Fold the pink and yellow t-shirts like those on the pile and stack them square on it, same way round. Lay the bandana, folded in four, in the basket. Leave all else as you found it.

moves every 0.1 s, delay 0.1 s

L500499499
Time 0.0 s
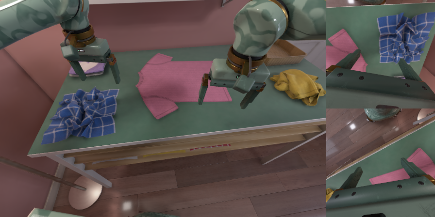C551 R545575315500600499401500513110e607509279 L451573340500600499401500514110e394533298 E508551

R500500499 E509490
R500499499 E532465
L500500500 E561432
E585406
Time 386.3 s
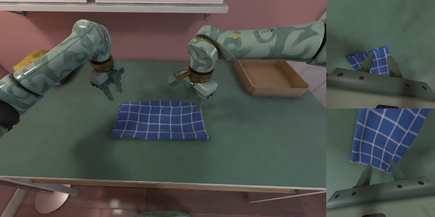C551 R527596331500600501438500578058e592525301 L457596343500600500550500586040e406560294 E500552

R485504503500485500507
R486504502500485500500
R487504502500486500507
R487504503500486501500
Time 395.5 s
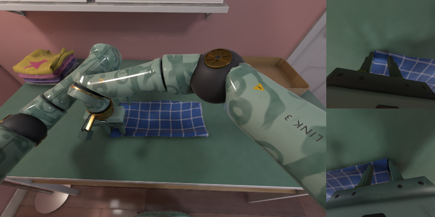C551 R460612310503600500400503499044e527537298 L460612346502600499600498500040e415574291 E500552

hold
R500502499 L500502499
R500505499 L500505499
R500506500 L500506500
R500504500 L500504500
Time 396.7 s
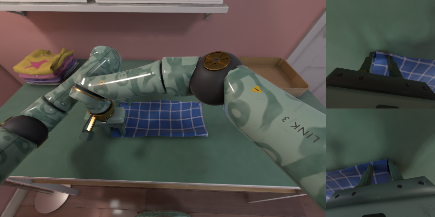C551 R460614311503600500400503500044e526538298 L460613346503600500600497500040e415575291 E500552

hold
R501502500500500500494 L501503500500500501495
R502502500
R503502500500500500490 L501503500500500501496
R503502500 L502502500
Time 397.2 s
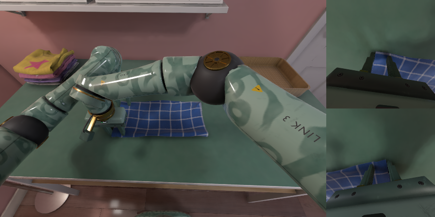C551 R460614311503600500400503500032e527537298 L461613346502600500600498500031e416575291 E500552

R502502500500500500497 L502503500500500500497
R503502500 L502503500
R503502500500500500496 L502502499499500501496
R503502500 L503502500
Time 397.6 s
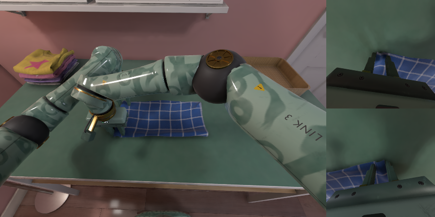C551 R461614310503600500400503500025e528537299 L462613346502600500600498500023e416575291 E500552

R503502500500500500496 L502503500500500500496
R503502500 L503503499
R503502500500500500495 L502503499500500500497
R504502500 L503502499
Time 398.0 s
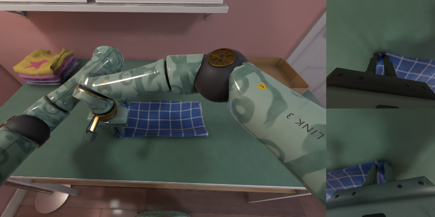C551 R462614310503600500400503500016e529537299 L463613346503600500600497500016e417575291 E500552

R503502500500500500497 L502503499499500501496
R503502500 L503503500
R504503500500500500494 L504502500500500500494
R507502500500500500494 L506503499500500500494
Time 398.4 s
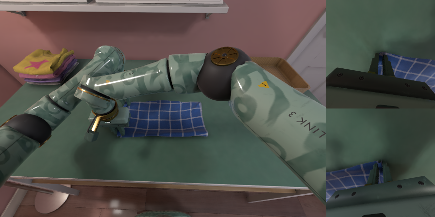C551 R463614310503600500400503500010e530537300 L464613346502600500600498500010e418575292 E500552

R507502500500500500495 L506503499499500500495
R504502500500500500495 L505502499499500500495
L503502499500500500495
hold
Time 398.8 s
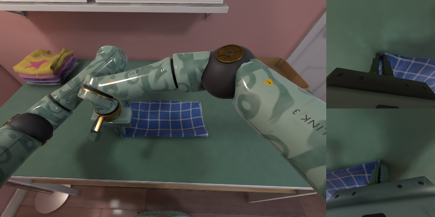C551 R465614310502600500400502500004e532536301 L465613346502600500600498500009e418575292 E500552

L501503500
R502503500500500500490
hold
hold
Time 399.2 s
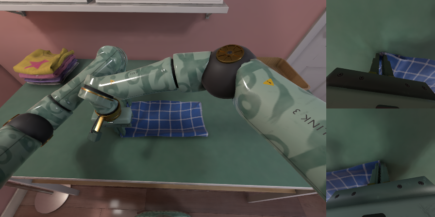C551 R465614310502600501400502500003e532536301 L465613346502600500600498500009e419575292 E500552

hold
R502499501499500499500 L502499499
R503495501 L503495499
R504489500500501500500 L504489500
R505484499 L505484500
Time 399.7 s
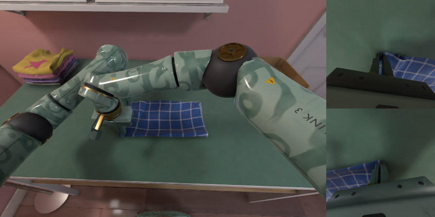C551 R466611310502600500400502500003e533535301 L466611346502600500600498500009e418573293 E500552

R507483499500500501500 L507483499500500501500
R508485499 L508485499
R508488499 L508488500
R506491499 L506491500500500501500
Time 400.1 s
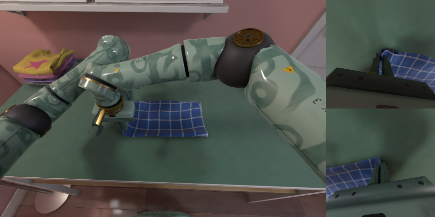C551 R469605310501600500400501500003e537530302 L469605346501600500600499500009e419569296 E500552

R503495499
hold
hold
hold
hold
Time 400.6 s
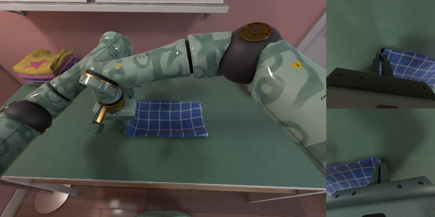C551 R469604310501600500400501500003e538529302 L470604346500600500600500500009e420568297 E500552

hold
R504497500500500501500 L505496499
R510493499 L510493499
R517489499 L517489500
R520487499 L520487500
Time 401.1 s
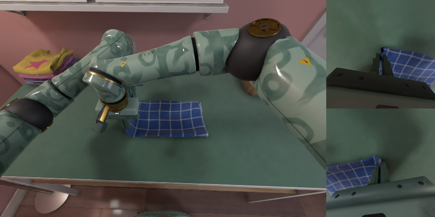C551 R473601310500600500400500500003e543527304 L474601346500600500600500500009e423565298 E500552

R517488499 L518487499
R513491499500500501500 L513491499
L507495500
R502499500
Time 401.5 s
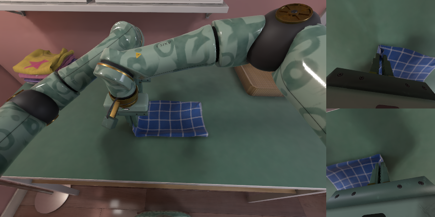C551 R479598310499600500400499500003e549524305 L479597346500600500600500500009e426562301 E500552

hold
hold
hold
B500498500
B500488500
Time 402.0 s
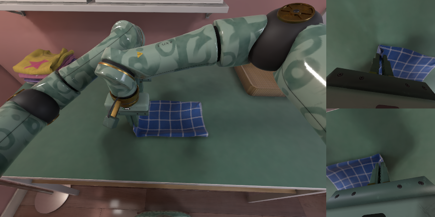C551 R479598310499600500400499500003e550524305 L479597346500600500600500500009e427562301 E500552

B500474500
R504499499 B500461499
L503499499 B500451499
B500446500
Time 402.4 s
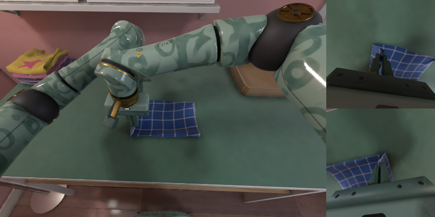C551 R479598310499600500400499500003e549524305 L480597346500600500600500500009e426562301 E500552

B500447500
B500453499
B500462499
B500476499
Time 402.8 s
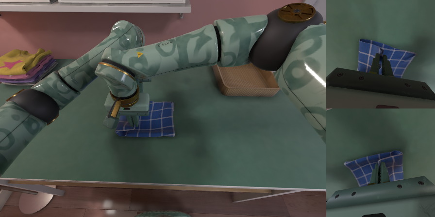C551 R479598310499600500400499500003e550524305 L479597346500600500600500500009e427562301 E500552

B500490500
R497500499500500499500
hold
hold
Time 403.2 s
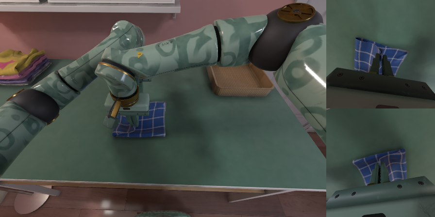C551 R479598310500600500400500500003e549524305 L479597346500600500600500500009e427562301 E500552

hold
hold
hold
hold
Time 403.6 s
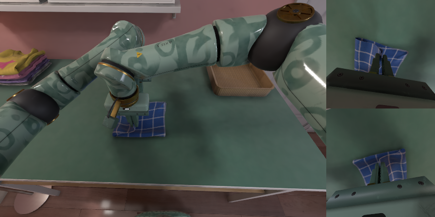C551 R479598310500600500400500500003e549524305 L479597346500600500600500500009e426562301 E500552

hold
R504501499 L504501499500500501500
R508502499500500501500 L507502499
R513504499500500502500 L512504499500500502500
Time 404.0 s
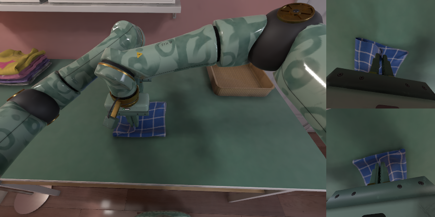C551 R480598310499600500400499500003e551524305 L481598346499600499600501500009e428562301 E500552

R515505499500500503500 L515506500501500503500
R516507499500499503500 L516508500501500504500
R516508499500499503500 L515509499500499503500
R515509500500500503500 L515509499500499503500
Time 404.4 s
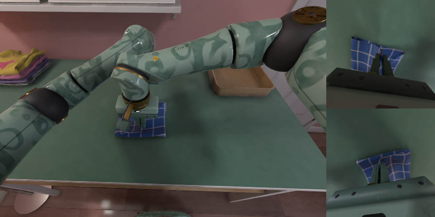C551 R486601310495600500400495499003e560526306 L486601346495600500600505500009e435562302 E500552

R514510500 L515509500501500502500
R512509499500500501500 L512508500501500502500
R508506499500500502500 L507507499
R504503499500500501500 L503503499
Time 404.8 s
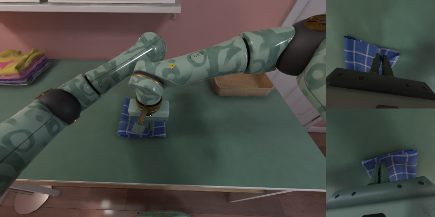C551 R492605310492600500400492500003e566529307 L492605346491600500600509501009e441564302 E500552

hold
L500499500
hold
hold
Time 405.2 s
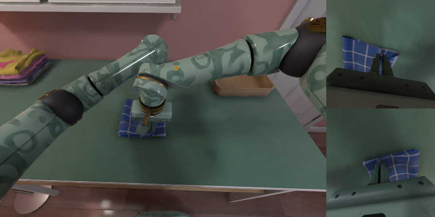C551 R493606310492600500400492500003e566529307 L493605346492600500600508501009e441564302 E500552

R501500499500500502500 L502500499500500502500
R503501499500500504500 L504501499500500504500
R505502499500500506500 L506503500500500506500
R506503499500500507500 L507504500500500507500
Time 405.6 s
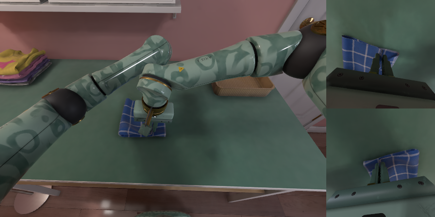C551 R494606310486599500401486500003e570531307 L494606346486599500599514500009e445563302 E500552

R506504499500500508500 L507504499500500508500
R506505499500500510500 L507504499500500510500
R506505499500500510500 L507505500501500510500
R505505499500500510500 L506505500501500509500
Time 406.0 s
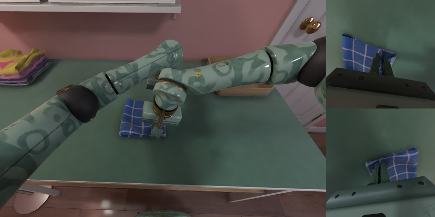C551 R496608310473596500404473500003e580536305 L497609346473596500596527500009e454560302 E500552

R503504500500500508500 L504504499500500508500
R502503500500500506500 L502503499500500506500
R501501499500500504500 L501502500
L500500500500500501500
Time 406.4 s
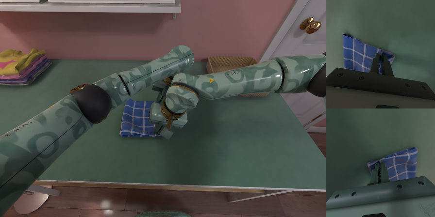C551 R497610310464593500407464500003e586540303 L498610346464593500593536500009e460559301 E500552

hold
hold
R501500500500500500519 L500500500501500500515
hold
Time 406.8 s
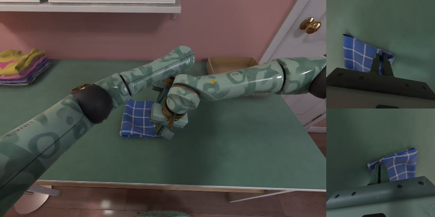C551 R497610310464593500407464500015e587540303 L498610346464593500593536500024e461559301 E500552

hold
L500499499
hold
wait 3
R505499499501500496500 L505499500500500497500
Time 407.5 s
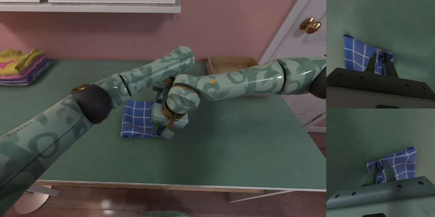C551 R497610310464593500407464500022e587540303 L498610346464593500593536500024e460559301 E500552

R512498499501500493500 L512499499500501494500
R518498499500500489500 L519500499500501490500
R524499500500500486500 L524500499500500486500
R525500500500500485500 L524499499500500485500
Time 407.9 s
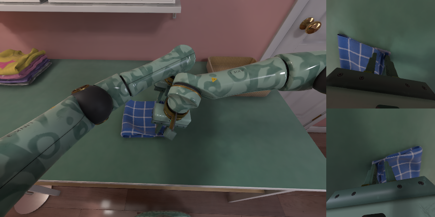C551 R503610310476597500403476500022e586534304 L504610346475597500597525500024e461560301 E500552

R523498499500500485505 L520497499500500485504
R517489499500500487500 L512489500500500487500
R510481499500501489505 L503481500500499489500
R505483499500506493500 L498483499500494493500
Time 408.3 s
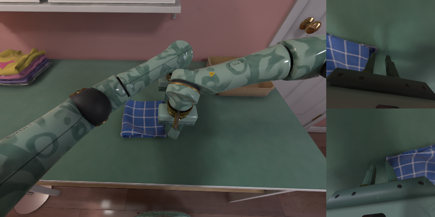C551 R512606309497600501400497500029e582526304 L511606346497600500600503500028e456561301 E500552

R504489500500511496500 L495489499500489497503
R504493501499514499500 L493493500500486499500
R504493502500515500503 L489493501500485500500
R504494502500516500500 L485493501500485500500
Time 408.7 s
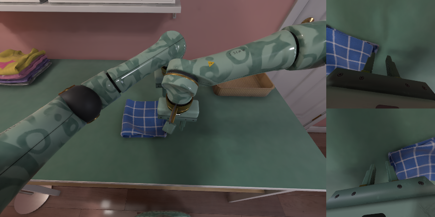C551 R514602310500600500402500519032e582523304 L508602346500600500598500520031e451560302 E500552

R504493502500516500500 L482493501500485500503
R505493503500515500500 L480493501500485500500
R505493503500515500503 L478493501500485500500
R505494503500515500500 L477493501500485500500
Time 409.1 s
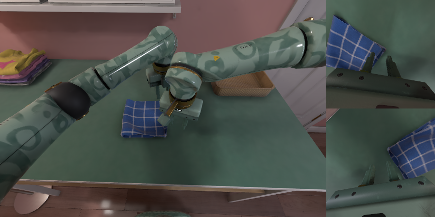C551 R516599311500600500408500539035e585523303 L501600346500600500592500539034e443559303 E500552

R505494504500514500500 L476493501500486500500
R506494504500513500500 L476493501499487500500
R506494504500512500500 L476493501499487500504e481497499
R505494503500512500500 L477493501500488500500
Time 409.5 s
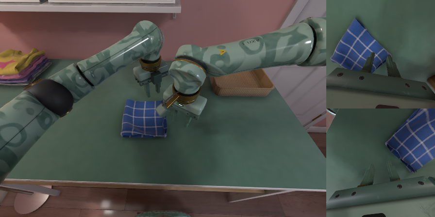C551 R518597313500600500418500557035e587522302 L490597347500600500582500557034e433557303 E500552

R505494503501512500503 L477493501500489500500
R504495503501509500500 L481494501500491500500
R503496502500506500500 L487496500500493500500
R502497501500504500500 L493498500
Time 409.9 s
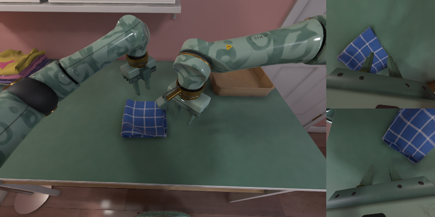C551 R520595315500600501427500569038e589522301 L482595348500600500572500569038e426555303 E500552

hold
hold
R500500499
hold
R500500500500504500500 L498500499500498500500
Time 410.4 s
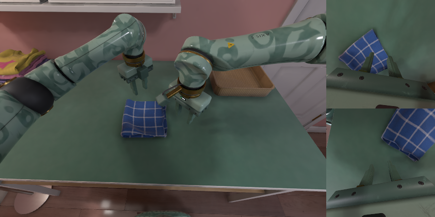C551 R520595315500600501429500571038e589522301 L481594348500600500571500570038e426555303 E500552

R500500501500509500500 L496500499500497500500
R500499503500513500500 L494500499500496500500
R500499504500517500500 L493501499500495500500
R500500505500519500500 L493501499500494500500
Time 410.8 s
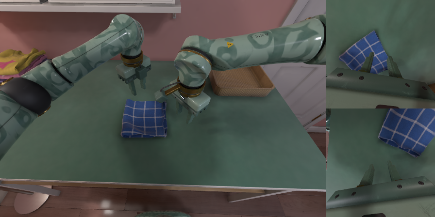C551 R521594316501600500444500583038e589522301 L478595348500600500567500575038e424555302 E500552

R499500505500519501500 L493501499500493500500
R499500504500519501500 L492501499500493500500
R500500504500520500500 L492501499500494500500
R500500504500520500500 L493501499500494500500
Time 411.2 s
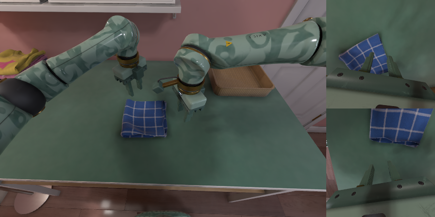C551 R520595319500600500474500596038e589524302 L475595348500600500558500581038e421555301 E500552

R500499504500519500500 L493501499500494500500
R500499504500519500500 L493500499500494500500
R499500505500519500500 L494500499500494500500
R499500505500519500500 L494501499500494500500
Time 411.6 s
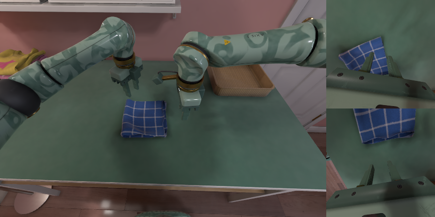C551 R520595321500600499502501600038e589526302 L472596347500600500550500586038e418555301 E500552

R500500504500519500500 L494501499499494500500
R500500504501519500500 L494500499500494500500
R499500504501519500500 L495500499500494500500
R499500504500519500500 L495501499500494500500
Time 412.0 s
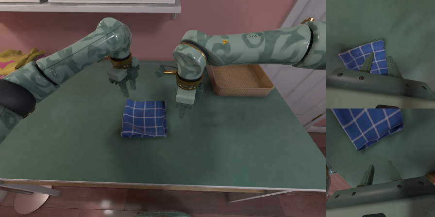C551 R520595323500600500528500596038e588527303 L470596347500600500543500590038e416554300 E500552

R499500505500519501500 L495501500500494500503
R499500505500519501500 L496501499500494500500
R500500505500519500500 L497500499500494500500
R499500504500519500500 L497500499500494500500
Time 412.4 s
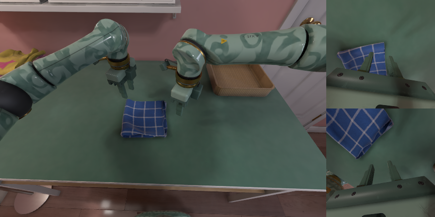C551 R520595325500600499554500584038e588529303 L468597347500600500535500594041e415554299 E500552

R499500504500519500500 L497501499500494500500
R499500505500519500500 L497501500500494500500
R499500505500519500500 L498501500500494500500
R499501505500519500500 L498500499500495500500
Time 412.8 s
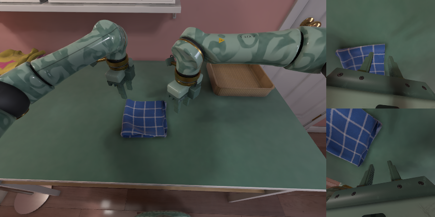C551 R519595327500600499576501565038e587531303 L467598347500600500526500597041e414554299 E500552

R499501505500519500500 L499500499500496500500
R499500506500519500500 L499500499500497500500
R498500506500519500500 L499501500500497500500
R497501506500519500500 L499501500500497500500
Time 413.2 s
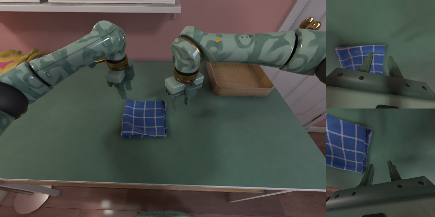C551 R518596330500600499593501537038e586532304 L466598347500600500520500598041e413554299 E500552

R497501506500519499500 L499501499500497500500
R497501506500519499500 L499501499500497501500
R496500506501519500500 L499501499499497501500
R496501506501519500500 L499500499499497500500
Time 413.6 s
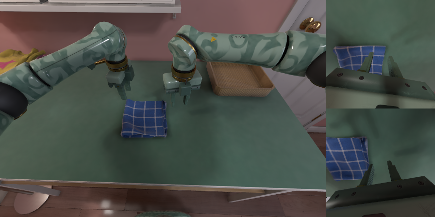C551 R517597333500600499599500513038e583534305 L466599347499600499516501599041e413554299 E500552

R496501506500519500500 L499500499500497500500
R496501506500519500500 L499500499500497500500
R496501506500519500500 L500501500500496500500
R495501506500519500500 L500501500500496500500
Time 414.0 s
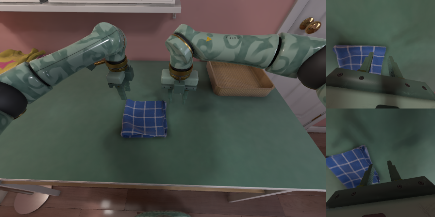C551 R515597336500600499599499484038e580536305 L465599347499600499511502599041e413554299 E500552

R495501506500519500500 L499501499500497500500
R496501505500519500500 L499500499500497500500
R496501505500519500500e494508501 L500500499500497500500
R495501505500519500500 L500500499500497500500
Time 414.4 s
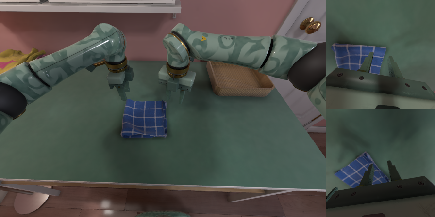C551 R513598338500600498590499456038e577538306 L465600347499600498506502600041e413554299 E500552

R495502504500519500500 L500501499500497500500
R495502504500519500500 L499501500500497500500
R496501504500519500500 L500501500500497500500
R495501503500519499500 L500501499500497500500
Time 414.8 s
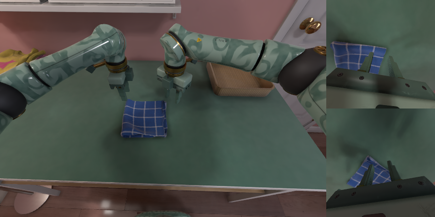C551 R511599340500600498574499432038e575541306 L465600347499600498502502600041e413554299 E500552

R495502503500519499500 L500501499499498500500
R493503504500519500500 L500502499
R492504505499519500500 L500502499
R491504505499519499500 L500503499499499500500
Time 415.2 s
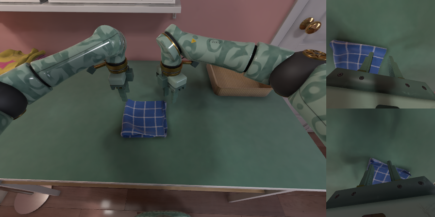C551 R508601343500600497548497412038e570543306 L465601347499600497500503600041e413554299 E500552

R491504505499519499500 L500503499
R491504505500519499500 L501503499499500500500
R491505503500519500500 L502503499
R491505502499519500500 L502503499499500500500
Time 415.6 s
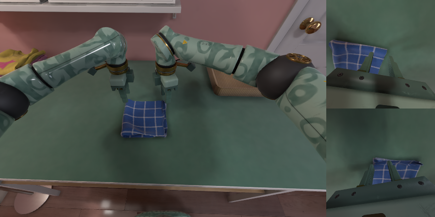C551 R504602344500600496525496403038e564545307 L465603347499600496499504600041e414555299 E500552

R491505502499518499500 L501502499
R492504501500515499500 L501502500
R495503500500511500500
R498501499 L501500499
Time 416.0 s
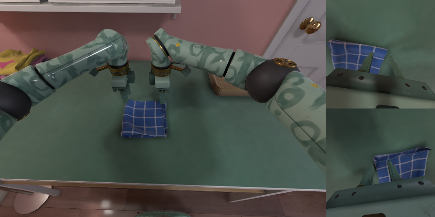C551 R501605345500600494501494400038e560547306 L466604347499600495499505600041e414555299 E500552

R499500499
R500499500500500500500
R500499500
L500500500499500500500
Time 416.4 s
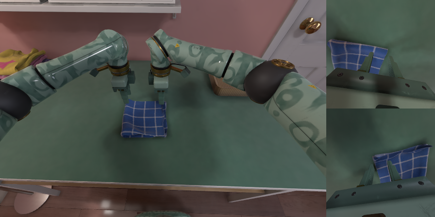C551 R501605345500600494501494400038e560547306 L466604347499600495499505600041e414555299 E500552

Le502504500
hold
hold
R500503499500500500503 L500502499
